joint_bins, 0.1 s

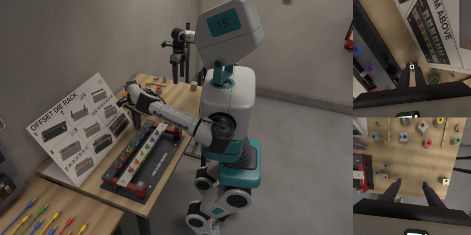R joints 106 77 -79 123 -72 109 63, 334 -335 192, 1 1 -100, -23 -97 -1, 74. L joints 102 -12 -122 55 -60 70 -61, 511 -72 15, 0 0 -100, 87 -49 0, 15. Torso joints 311. Base. Camera 28 982 1004, 18 -75 -63, -97 -23 -1

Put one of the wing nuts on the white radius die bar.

128 128 128 128 128 128 128 148 129 128 129 129 128 129 128 0 128 128 128 128
